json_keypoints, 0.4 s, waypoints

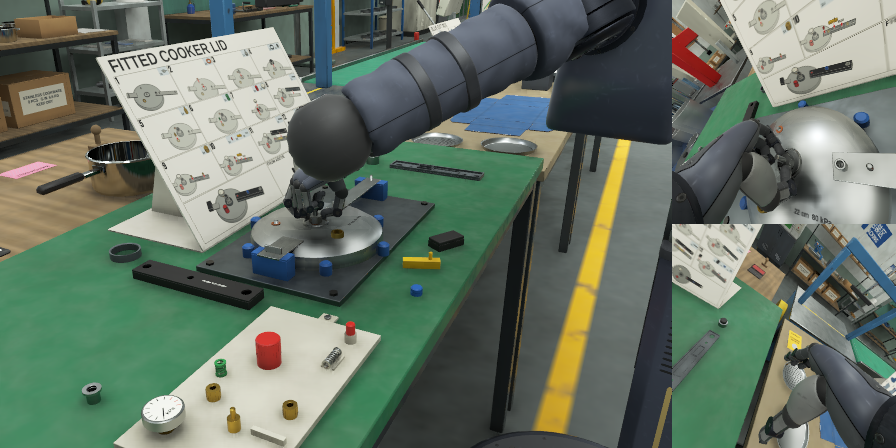R 417 -437 253, 0 0 -100, 100 0 0, 96, tips 15 -12 123, 21 106 124, 4 106 125, -13 107 122, -28 104 102. L 447 241 49, 0 0 -100, -76 -64 0, 7, tips 17 -31 106, 18 -62 107, 7 -43 70, -10 -41 62, -21 -39 56. Camera -138 1005 457, 53 -75 -39, -82 -58 -1
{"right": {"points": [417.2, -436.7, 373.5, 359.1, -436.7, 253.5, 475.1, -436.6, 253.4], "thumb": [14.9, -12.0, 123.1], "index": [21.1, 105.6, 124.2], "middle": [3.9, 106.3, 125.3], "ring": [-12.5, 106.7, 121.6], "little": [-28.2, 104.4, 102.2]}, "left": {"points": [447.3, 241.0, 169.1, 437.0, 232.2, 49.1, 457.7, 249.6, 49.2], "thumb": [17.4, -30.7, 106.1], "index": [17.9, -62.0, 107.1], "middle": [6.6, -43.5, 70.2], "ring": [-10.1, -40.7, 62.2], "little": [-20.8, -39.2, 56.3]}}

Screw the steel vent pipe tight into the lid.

{"right": {"points": [417.3, -436.5, 373.5, 359.3, -436.5, 253.5, 475.3, -436.4, 253.4]}, "left": {"points": [450.4, 241.3, 167.2, 440.0, 241.0, 47.3, 460.0, 241.8, 47.2], "thumb": [18.3, -38.3, 102.8], "index": [19.0, -54.6, 104.2], "middle": [6.6, -43.5, 65.3], "ring": [-10.0, -41.1, 58.0], "little": [-20.7, -39.3, 53.5]}}
